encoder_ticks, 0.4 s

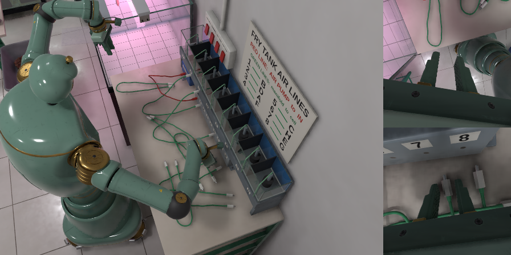R joints 77 62 -92 105 69 -69 85, 534 -345 16, 44 -7 -89, -18 -98 -2, 26. L joints 114 59 -74 121 154 -126 66, 398 232 323, 13 -13 -98, -71 -71 0, 26. Torso joints 318. Base. Camera 46 -800 1351, 33 41 -85, 80 -60 2
2922,2755,1001,3239,2831,1261,3017,26,3342,2718,1210,3426,3796,618,2796,26,318,0,0,2048

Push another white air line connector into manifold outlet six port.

2921,2756,1001,3240,2830,1265,3011,0,3342,2719,1210,3426,3797,618,2796,26,318,0,0,2048
